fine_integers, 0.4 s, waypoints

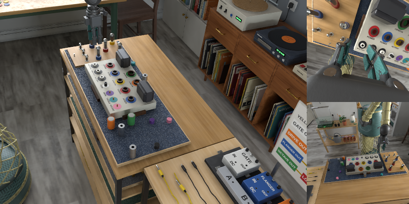R 683 -360 211, 0 -1 -100, -32 -95 1, 46. Base. Camera -237 -1509 1096, 59 46 -67, 67 -74 8
68331,-35980,21119,30887,-5005,45,4608,0,0,0

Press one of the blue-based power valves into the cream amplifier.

74707,-30229,16576,30800,-6070,110,4557,1,0,0
